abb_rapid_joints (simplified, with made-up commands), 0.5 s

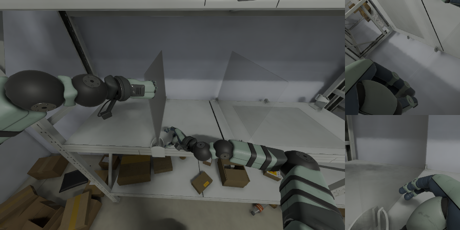R joints 78 50 95 126 19 42 -30, 512 -19 1095, 25 76 -60, 96 -13 24, 70, tips 12 -2 104, 20 81 106, 6 80 105, -8 34 55. L joints 125 43 96 111 45 4 -141, 536 36 1357, 96 -12 -26, 16 97 16, 0, tips 14 -32 104, 18 -44 105, 5 -41 105, -10 -39 102. Torso joints 803. Base. Head -6 39. Camera 140 -9 1547, 77 -8 -63, -10 -99 0
T_ROB_R: MoveAbsJ [77.6,50.4,95.0,126.3,19.2,42.3,-30.4], v10, fine, tool0;
T_ROB_R: g_MoveTo 70.4;
T_ROB_R: Set_thumb [12.0,-2.4,104.3];
T_ROB_R: Set_index [19.7,80.8,105.6];
T_ROB_R: Set_middle [5.5,80.3,105.1];
T_ROB_R: Set_ring [-8.5,34.0,55.2];
T_ROB_L: MoveAbsJ [125.2,43.0,96.0,110.9,44.9,4.0,-140.6], v10, fine, tool0;
T_ROB_L: g_MoveTo 0.0;
T_ROB_L: Set_thumb [13.6,-32.3,103.8];
T_ROB_L: Set_index [17.9,-43.5,105.0];
T_ROB_L: Set_middle [4.6,-41.4,105.3];
T_ROB_L: Set_ring [-10.1,-38.7,101.8];
Set_torso [802.9];
Set_base [0.0,0.0,0.0];
Set_head [-6.0,39.0];

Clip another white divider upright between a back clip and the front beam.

T_ROB_R: MoveAbsJ [77.6,50.3,95.0,126.4,19.3,42.5,-30.4], v10, fine, tool0;
T_ROB_R: g_MoveTo 70.9;
T_ROB_R: Set_thumb [12.1,-2.2,104.3];
T_ROB_R: Set_index [19.7,81.0,105.6];
T_ROB_R: Set_middle [5.5,80.0,105.8];
T_ROB_R: Set_ring [-8.5,34.0,55.3];
T_ROB_L: MoveAbsJ [123.9,45.9,95.4,117.5,43.0,8.9,-140.1], v60, fine, tool0;
T_ROB_L: Set_thumb [12.0,-63.2,85.8];
T_ROB_L: Set_index [15.8,-24.5,94.9];
T_ROB_L: Set_middle [4.1,-30.4,99.1];
T_ROB_L: Set_ring [-9.1,-33.8,99.1];
Set_base [0.0,0.2,0.0];
Set_head [-5.9,39.0];
